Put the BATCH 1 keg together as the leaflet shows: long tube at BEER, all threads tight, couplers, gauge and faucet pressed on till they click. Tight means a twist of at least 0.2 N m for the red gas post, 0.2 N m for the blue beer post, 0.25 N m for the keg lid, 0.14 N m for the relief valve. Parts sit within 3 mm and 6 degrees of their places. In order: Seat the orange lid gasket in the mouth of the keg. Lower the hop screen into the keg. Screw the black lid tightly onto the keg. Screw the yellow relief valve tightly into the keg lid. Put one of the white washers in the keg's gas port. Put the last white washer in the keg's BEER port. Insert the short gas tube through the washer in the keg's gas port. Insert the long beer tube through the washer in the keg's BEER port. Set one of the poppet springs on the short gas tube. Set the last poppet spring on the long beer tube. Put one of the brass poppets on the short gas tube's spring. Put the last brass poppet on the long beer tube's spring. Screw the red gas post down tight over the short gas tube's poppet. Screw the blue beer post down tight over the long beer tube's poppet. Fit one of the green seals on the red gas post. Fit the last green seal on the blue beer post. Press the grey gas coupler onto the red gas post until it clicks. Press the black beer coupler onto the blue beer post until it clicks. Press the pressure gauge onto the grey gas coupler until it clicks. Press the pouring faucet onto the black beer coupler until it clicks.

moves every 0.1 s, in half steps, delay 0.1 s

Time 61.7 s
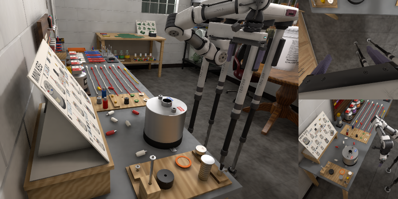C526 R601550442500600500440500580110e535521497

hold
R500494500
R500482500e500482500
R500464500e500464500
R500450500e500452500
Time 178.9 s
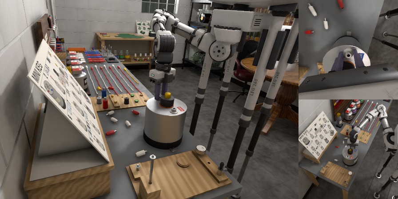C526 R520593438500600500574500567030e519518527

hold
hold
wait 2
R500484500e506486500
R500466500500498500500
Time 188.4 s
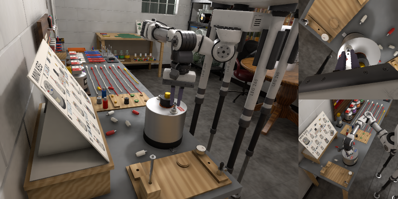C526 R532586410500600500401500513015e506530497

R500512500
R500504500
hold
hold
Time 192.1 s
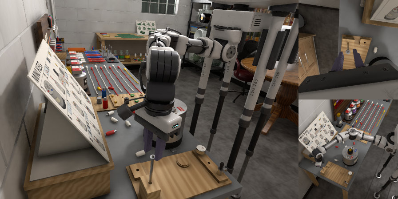C526 R510591346500600500432499574030e519533436

R500512500
R500504500500500500495
hold
R500500500500500500495
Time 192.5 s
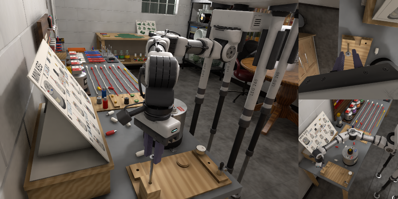C526 R511593346500600500432500574025e519535436

R500498500500502500495
R500498500500500500495
R500500500500500500500
R500500500500500500495
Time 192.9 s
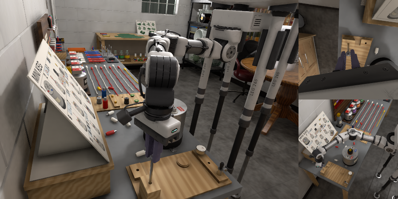C526 R511593346500600500432500574015e519535436

hold
R500500500500500500495
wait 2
R500484500
R500466500
R500450500
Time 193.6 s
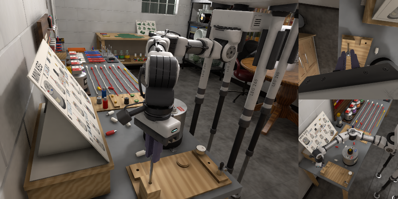C526 R510592346500600500433500574015e519534436

R500444500e507466499
R500440500
R501440502
R502444509500506500500
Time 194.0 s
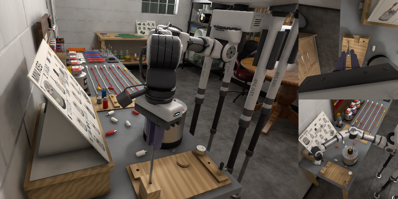C526 R510580346500600500433500574015e520527436

R503448521500514500500
R503450540500526500500
R505448554500534500500e479462552
R506446569500536500500e477458568
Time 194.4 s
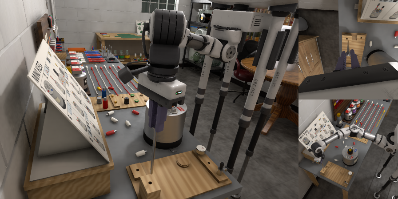C526 R511569351500600500443500582015e518521443

R508444580502538499500e477458578
R509444590502538499500e478462585
R510444594502536499500e482460589
R511446599502534499500e487462596
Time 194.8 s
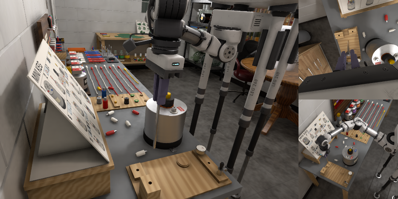C526 R512559365499600500463500593015e514515455

R511448601502534499500e493462596
R510452603502534499500e499466596
R510454603502534499500e503468598
R511458604502534499500e510470600
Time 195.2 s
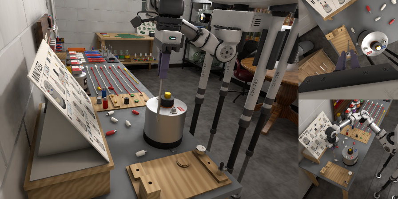C526 R515547388499600500490500599015e513505480

R512462606502534499500e515472603
R511468607502534499500e511494599
R511472607502536499500e506512595
R510480603500538497500
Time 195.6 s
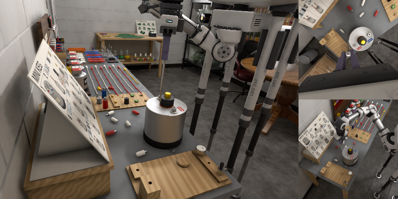C526 R517540407499600500511500599015e515502495

R509490596502538499500
R508504586500538500500
R509516574500538500500
R506532559500534497500
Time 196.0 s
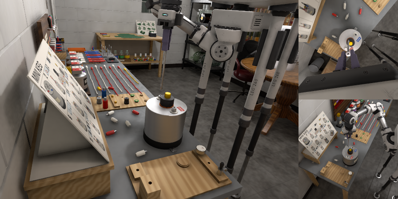C526 R519538429499600500540501592015e520504518

R504544544502526499500
R502548527500514500500
R502540514
R500524506
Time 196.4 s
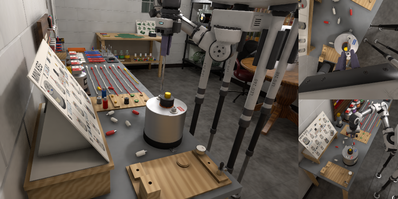C526 R520545437500600500554500584015e522507525

hold
hold
hold
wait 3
R500506506
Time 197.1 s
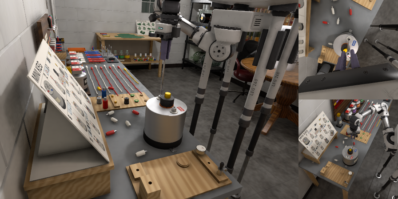C526 R520548437500600500554500584015e522508526

R501512510
R499512508
R500508503
R498506501
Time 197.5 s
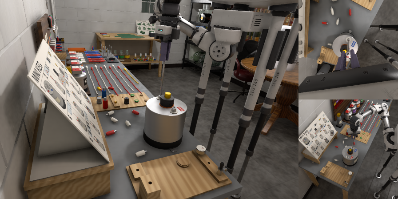C526 R520550439500600500554500584015e522510527

R500508500e504496502
hold
hold
hold
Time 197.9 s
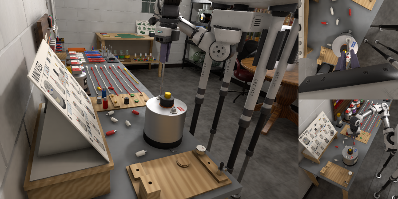C526 R520551439500600500554500584015e522509528

hold
R500516500
R500536500
R500558500
R501570502
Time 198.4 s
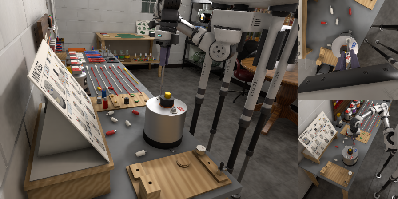C526 R520558439500600500554500584015e521512528

R501576502
R500576500
R500576500e491530502
R502574499e491528502
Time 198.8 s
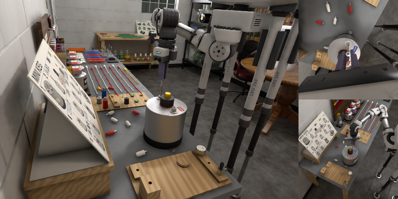C526 R520572439500600500554500584015e520518529

R501572502e493530504
R501566502499500498500e493532501
R500548500e496520501
R500530500e497510500
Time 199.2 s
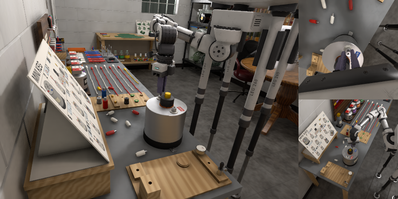C526 R520586439500600500554500584015e518524529

Re499504498
R500504500
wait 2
R500500500500500500510
hold
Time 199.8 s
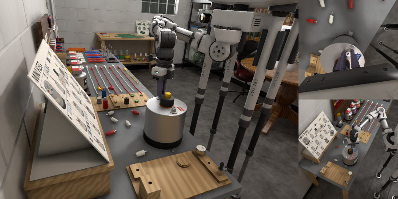C526 R520589439500600500554500584015e518526529

hold
hold
hold
hold
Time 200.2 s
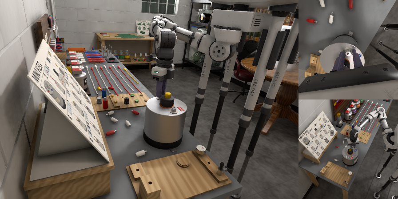C526 R520589439500600500554500584025e518526529

R500484500
R495472504500502500500
R479472518500508500500
R458486537500516500494
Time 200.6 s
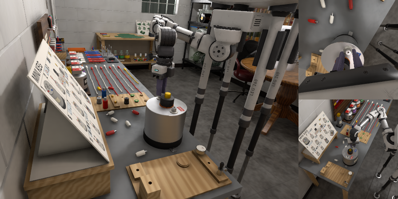C526 R520586439500600500554500584025e518524530

R435504556500522500500
R423518570500524500500
R417528575500522500500e535518549
R414532575501518502500e531516542
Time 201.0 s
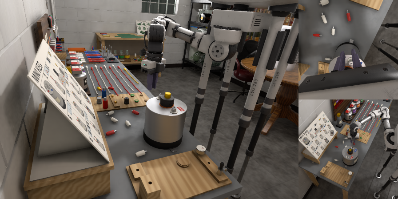C526 R506587451500600499567500575019e526528541

R414534575501516502500e526518533
R415538573501516502500e522522529
R417540572500516500500e517524522
R417542572500516500500e513524518
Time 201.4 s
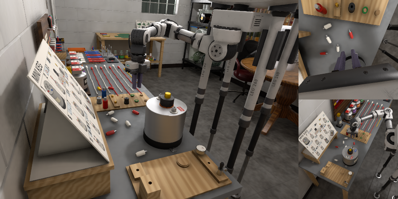C526 R489594467500600500575500566019e530532548

R417542572500516503500
R418544573500516503500
R418546571501516502500
R420548569500516500500e496528498
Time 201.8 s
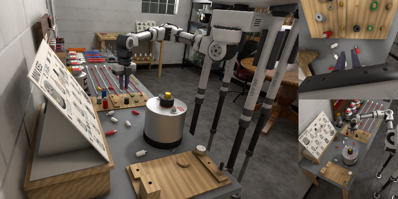C526 R474602480500600500581500558019e532537550

R419552568501516502500e489522491
R421554568500518503500
R425556563500522503500
R433558558500522500500
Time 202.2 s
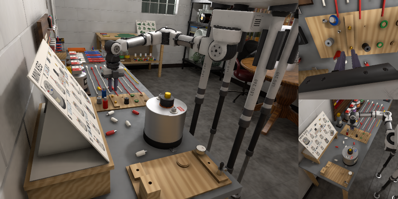C526 R456614496500600500589500547019e529545548

R450550540501516502500
R470538523e488518486
R487520506e495506494
Re499500498
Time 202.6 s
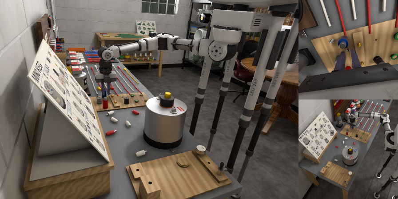C526 R447624504500600500592500538019e527549545

R500500500500500500500
R500498500
hold
hold
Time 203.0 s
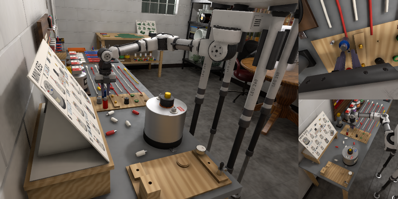C526 R447624504500600500593500538019e527549545

R501514502
R503526500500500500497
R503530500
R502522499
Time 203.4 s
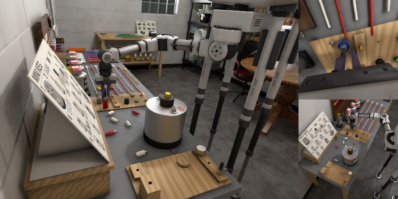C526 R448628504500600500592500538019e527552544

R500512500
hold
hold
R500500500500500500497
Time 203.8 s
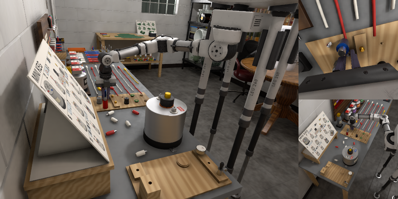C526 R448630504500600500592500538016e527553544

hold
R500500500500500500497
hold
hold
